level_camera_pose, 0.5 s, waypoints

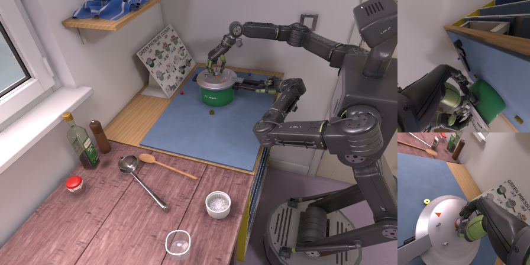R 42 700 1240, -1 100 0, -97 -1 -22, 30, tips 15 24 125, 24 69 125, 6 69 125, -10 40 66, -22 39 60. L 248 762 1142, -89 30 34, -42 -27 -87, 23, tips 15 -27 124, 24 -64 125, 6 -66 125, -10 -43 56, -22 -42 51. Base. Camera 877, -5 67 74, 100 7 0
R511675560499600500403499478030t500500500i500500500m500500500r500500500l500500500 L562691535411530534458473413023t500500500i500500500m500500500r500500500l500500500 B500500500

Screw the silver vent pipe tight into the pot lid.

R510675560500600501401500512003t503530490i498487496m499485494r500500497l501500498 L562691535411530534458474413008t500487496i499504499m500510496
